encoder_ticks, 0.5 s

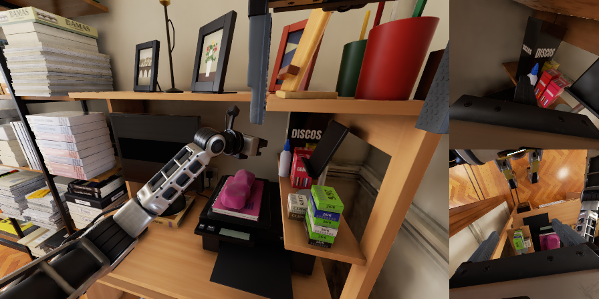R joints 156 15 -102 84 -28 104 -111, 278 -27 1299, 0 0 -100, 0 100 0, 110. L joints 61 18 -36 87 45 -49 7, 659 36 1149, 79 -58 -21, -59 -81 1, 0. Torso joints 401. Camera 130 24 1315, 91 24 -34, 26 -97 0
3823,2221,884,2999,1734,3232,791,110,2746,2257,1640,3038,2561,1487,2123,0,401

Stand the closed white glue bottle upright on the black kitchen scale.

3823,2221,884,3000,1734,3232,791,110,2770,2187,1609,2935,2572,1542,2073,26,401
